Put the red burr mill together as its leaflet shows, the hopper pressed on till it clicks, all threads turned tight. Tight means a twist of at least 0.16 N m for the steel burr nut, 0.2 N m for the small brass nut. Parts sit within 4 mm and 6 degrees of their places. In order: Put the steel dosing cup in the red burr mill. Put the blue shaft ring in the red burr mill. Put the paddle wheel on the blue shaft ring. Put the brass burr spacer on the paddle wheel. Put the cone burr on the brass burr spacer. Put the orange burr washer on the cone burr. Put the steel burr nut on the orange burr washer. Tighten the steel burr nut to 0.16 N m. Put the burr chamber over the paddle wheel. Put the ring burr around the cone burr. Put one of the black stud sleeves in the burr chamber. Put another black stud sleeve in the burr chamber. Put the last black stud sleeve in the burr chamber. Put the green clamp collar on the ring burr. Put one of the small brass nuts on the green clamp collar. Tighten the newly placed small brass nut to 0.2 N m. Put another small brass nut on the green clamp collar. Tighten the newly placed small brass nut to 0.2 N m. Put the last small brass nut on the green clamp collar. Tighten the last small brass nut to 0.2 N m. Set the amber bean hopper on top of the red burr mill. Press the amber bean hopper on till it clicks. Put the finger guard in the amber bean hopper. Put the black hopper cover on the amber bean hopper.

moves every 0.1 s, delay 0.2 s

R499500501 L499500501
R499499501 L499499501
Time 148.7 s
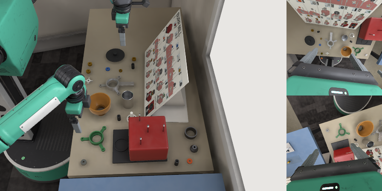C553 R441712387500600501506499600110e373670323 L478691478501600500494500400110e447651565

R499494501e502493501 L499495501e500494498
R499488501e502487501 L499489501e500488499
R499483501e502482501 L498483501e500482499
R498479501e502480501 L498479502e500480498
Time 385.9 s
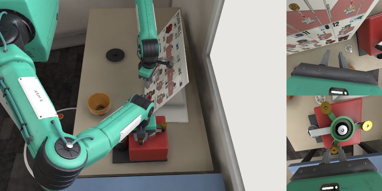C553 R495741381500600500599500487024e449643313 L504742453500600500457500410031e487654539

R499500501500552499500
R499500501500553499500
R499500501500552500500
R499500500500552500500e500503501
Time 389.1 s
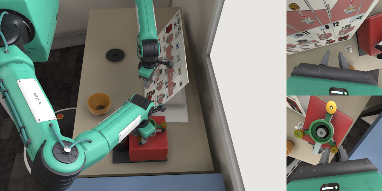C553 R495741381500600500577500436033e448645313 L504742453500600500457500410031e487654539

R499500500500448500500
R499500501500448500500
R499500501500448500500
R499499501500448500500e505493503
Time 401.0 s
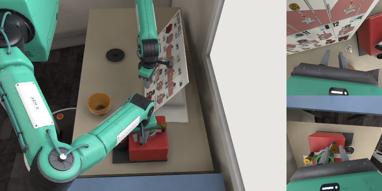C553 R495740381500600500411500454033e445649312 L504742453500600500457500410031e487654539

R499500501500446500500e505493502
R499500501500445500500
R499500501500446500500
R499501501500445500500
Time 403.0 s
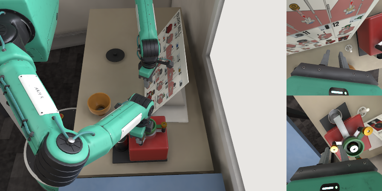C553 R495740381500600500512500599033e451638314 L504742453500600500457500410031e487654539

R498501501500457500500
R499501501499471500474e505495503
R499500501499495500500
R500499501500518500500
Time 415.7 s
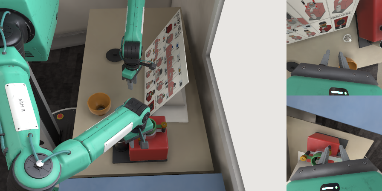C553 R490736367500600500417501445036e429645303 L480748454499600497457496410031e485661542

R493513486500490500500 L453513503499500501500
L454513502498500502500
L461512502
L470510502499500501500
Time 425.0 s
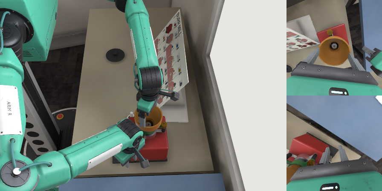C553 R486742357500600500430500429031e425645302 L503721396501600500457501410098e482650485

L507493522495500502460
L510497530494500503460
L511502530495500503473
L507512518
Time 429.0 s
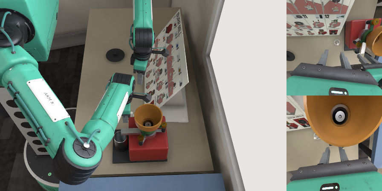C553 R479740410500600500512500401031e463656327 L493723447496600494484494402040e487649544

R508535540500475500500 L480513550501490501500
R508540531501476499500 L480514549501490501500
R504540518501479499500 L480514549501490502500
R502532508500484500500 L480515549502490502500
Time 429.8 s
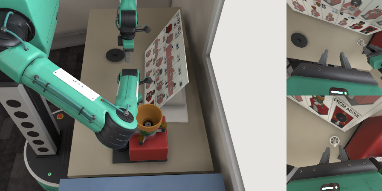C553 R484763433500600499564500423031e476668350 L477735491495600495515496401040e467653583

L481521547501490502500
L482521546501490501500
L482522544501490501500
L481525545501489501500
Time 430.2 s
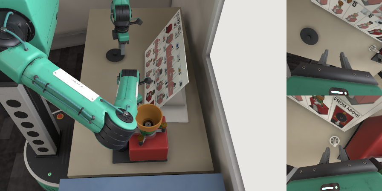C553 R484763433500600500564500423031e476669350 L469743511494600495529497404040e451653599

R499500500 L483527543501490501500
L484530540501490501500
L485535537500490501500e475501512
L487537531500490501500
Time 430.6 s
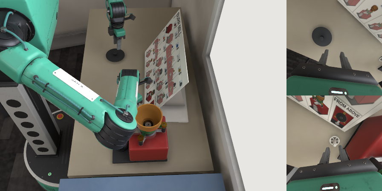C553 R484763433500600500564500423031e476669350 L461754531493600495544499410040e435654610

L492535520500492501500
L495529511501494501500
L498515504
hold
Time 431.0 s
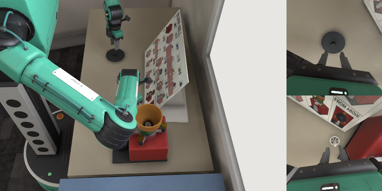C553 R484763433500600500564500423031e476668350 L457769543492599494556499417040e430658611

hold
hold
L499500499
R500501499 L499500498
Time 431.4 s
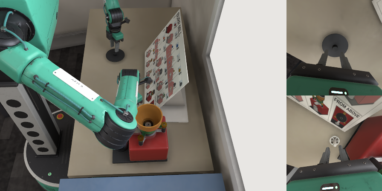C553 R484763433500600500564500423031e476668350 L456771543492600495557500418040e430658611

R500502498 L499500497
L499500497
R499501498
hold
hold
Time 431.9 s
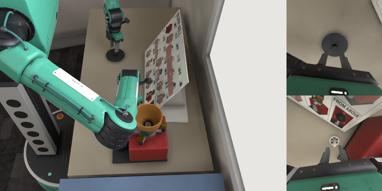C553 R484764433500600500564500423031e476668349 L456771542492600495557500418040e430658611

R498510499
R497519498e500506504
R498524499
R499523499
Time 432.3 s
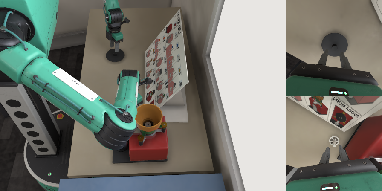C553 R483766432500600500564500423031e476670350 L456771542492600495557500418040e430658611

R499519499
R499513499
hold
R499502500
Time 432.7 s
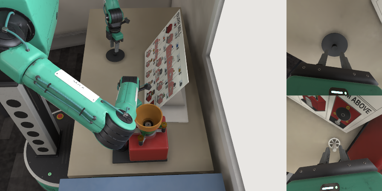C553 R484775432500600500564500423031e475674352 L456771542492600495557500418040e430658611

hold
hold
R499501499500500500470
hold
hold
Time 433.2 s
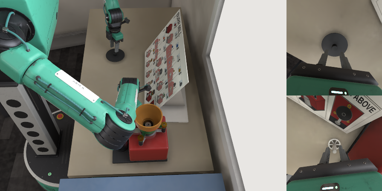C553 R483776432500600500564500423031e475675352 L456771543492600495557500418040e430658611

hold
R499498499
R499486500
R500472500
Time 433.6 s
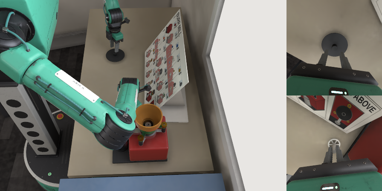C553 R483776432500600500564500423013e475675352 L456771543492600495557500418040e430658611

R499460498500496500500e505474489
R498454496500492500500e506468488
R497449493500491500500e503466485
R496449490500490500500e500465483
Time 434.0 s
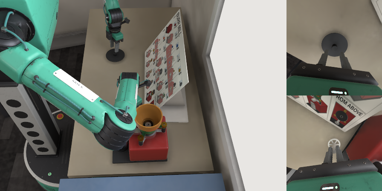C553 R483762432500600500567500426013e477665348 L456771542492600495557500418040e430658611

R494449486500490501500e496464479
R494449483500490501500e492464476
R493451479500490500500e487466475
R494452475499490500500e483467473
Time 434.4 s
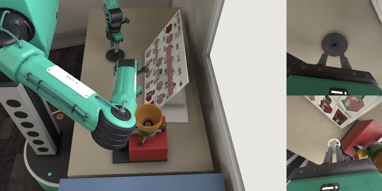C553 R481739427500600500577500436013e475650339 L456771542492600495557500418040e430658611

R496454471499490501500e478468471
R500457468500490501500e473470470
R510463464500490500500
R520471463500490500500
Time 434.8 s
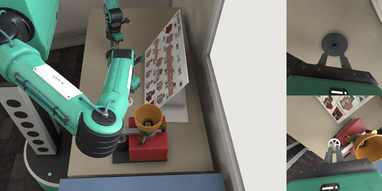C553 R480718416500600500586500449013e465636325 L456771542492600495557500418040e430658611

R533481465499490501500
R541491470499491500500
R540499478499492500500
R533503485500493500500e503496502
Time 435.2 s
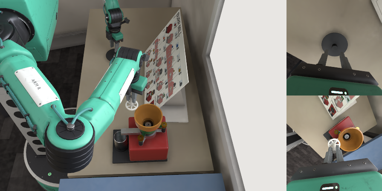C553 R491706401500600500593500463013e455631317 L456771542492600495557500418040e430658611

R518503492
R505501497500499499500
hold
R498501500
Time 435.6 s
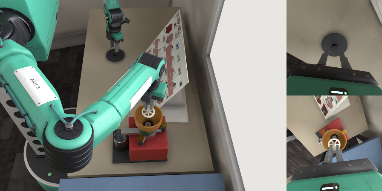C553 R503707396500600500595501470013e456631318 L457771542492600495557500418040e430658610

hold
hold
hold
R499501501
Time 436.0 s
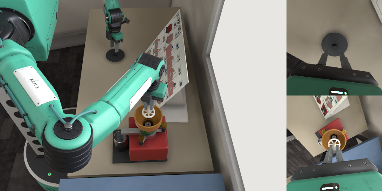C553 R503707396500600500595500470013e456631318 L456771542492600495557500418040e430658610

hold
hold
hold
R498513500499501500500 L500510500
R498524501498501500500 L501519501
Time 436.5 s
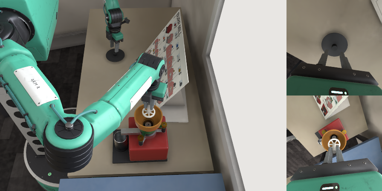C553 R503707396500600500595500470013e456631318 L456771542492600495557500418040e430658611

R499527501 L501519500
R499524500499500500500 L500516500
R499522500 L499513500
R498521500 L499511500
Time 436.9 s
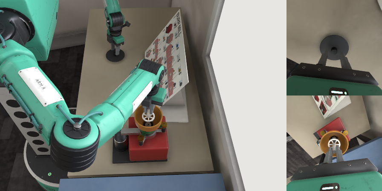C553 R503717396499600498595500469013e459635320 L457778542492599495557500418040e433662608

R498519500
R499516500 L499503500
R499514500 L499501500
R499513500
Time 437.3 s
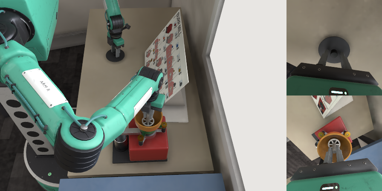C553 R502726396499600498595500469013e460639321 L457781543492600495557500418040e433664607

R499508500
hold
R499502499
hold
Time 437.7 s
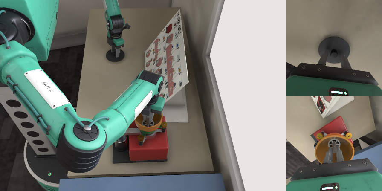C553 R502729396500600498595500469013e460640322 L457781543492600495557500418040e433664607

hold
hold
hold
hold
L500501500
hold
hold
hold
R499501500500500500500
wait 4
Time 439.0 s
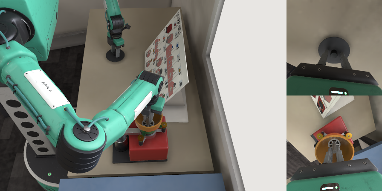C553 R502729396500600498595500469013e460641321 L457781543492600495557500418040e433664607

hold
hold
hold
R499501500500500500511 L499501500500500500472
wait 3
R499495500 L499497500
R499478499 L499485500
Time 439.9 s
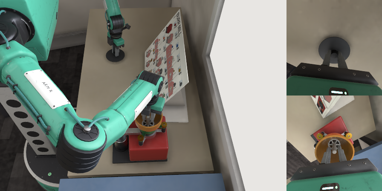C553 R502729397500600498595500469024e460641322 L457781543492600495557500418022e433664607

R499462495 L500471498
R498460481 L501461494500498500500
R497466465 L503457488500497500500
R497473455 L507457478500496500500
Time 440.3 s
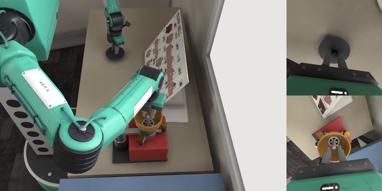C553 R502718395500600498595500469024e456635317 L457773542492600494557500418022e430659611

R498477453501500500500e463490478 L510459470500496500500e515490495
R499478452e463491480 L512464465500497501500e524493490
R498478452 L513468462500497501500e529496486
R497478452 L513471459500496500500e533499481
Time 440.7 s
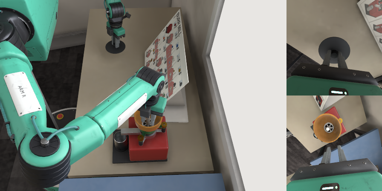C553 R502705376500600499595500469024e439631307 L461754532492600494562500421022e435654609

R498478454 L514473457500496500500e536500477
R498481460500500500500 L514475456500496500500e537500474
R498486470 L515478456500496500500e538499470
R498493485 L516480455500497500500
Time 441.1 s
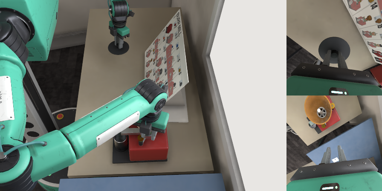C553 R502695355500600500595500469024e424631301 L468741514492599494566500425022e450654600

R499498496 L515481455500497500500
L516481454499496499500
L515483454499496499500
L515484453500496500500
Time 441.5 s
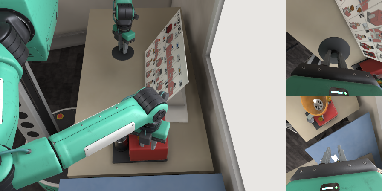C553 R502693349500600500595500469024e422631301 L475731494493600494570501429022e466655584

L516485453500496500500
L516486453499496500500
L516487453499497500500e522495456
L516488452500497499500e521493453
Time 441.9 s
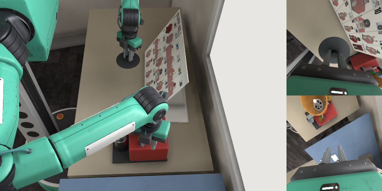C553 R502693349500600500595500469024e422631301 L482724473493600493574501433022e478655566

L516489453500496499500
L516489452499496499500
L516490452499496500500
L517491451499496500500
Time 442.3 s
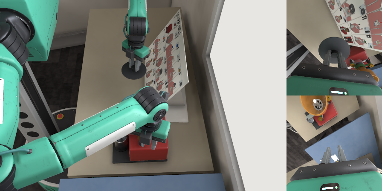C553 R502693349500600500595500469024e422631301 L490719451493600493578501437022e486653545

L516492452500496499500
L516492453500496499500
L516493453499497499500
L517494451499497499500
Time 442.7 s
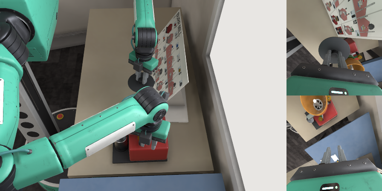C553 R502693349500600500595500469024e422631301 L498715430494600492582501442022e489652523

L516495453500496499500
L514496460499497499500
L510498470499498499500
L505499485
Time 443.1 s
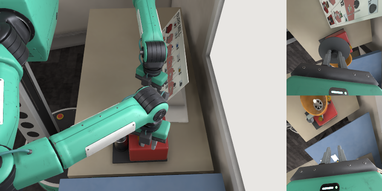C553 R502693349500600500595500469024e422631301 L505712408494600492584501446022e487651502

L502500497
hold
hold
hold
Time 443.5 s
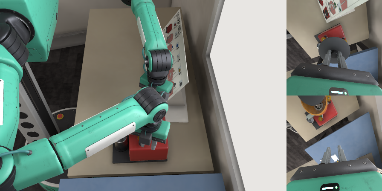C553 R502693349500600500595500469024e422631301 L508712402495599491585500448022e486651497

L498500501500499500500
hold
R498499501
L499500502
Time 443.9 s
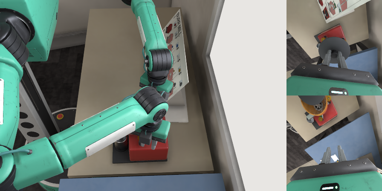C553 R502693349500600500595500469024e422631301 L507712402495599491586500448022e486651498

hold
hold
L498501500
L494503495
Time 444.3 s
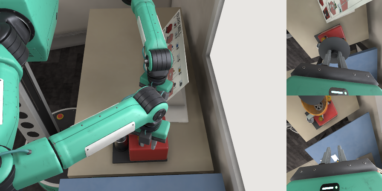C553 R501692349500600500595500469024e422631301 L508712403495599491586500448022e486651498

L491505490
L489506487
L489507487
L493509492
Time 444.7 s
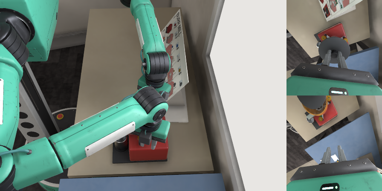C553 R501692349500600500595500469024e422631301 L505714398495599491586500448022e485652494

L497510498
L499510502
L499510502
L499507501
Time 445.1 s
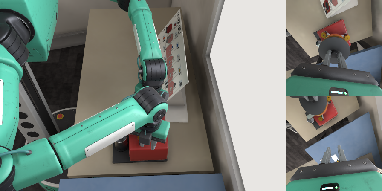C553 R501692349500600500595500469024e422631301 L503718396495599491586500448022e484654491

hold
hold
L499501501500500500512
hold
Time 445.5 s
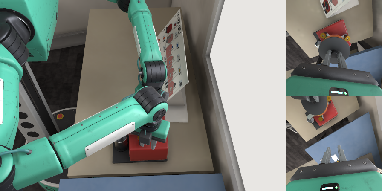C553 R501692349500600500595500469024e422631301 L503719396495599491586500448022e484655491

hold
hold
L498493502
L499482502
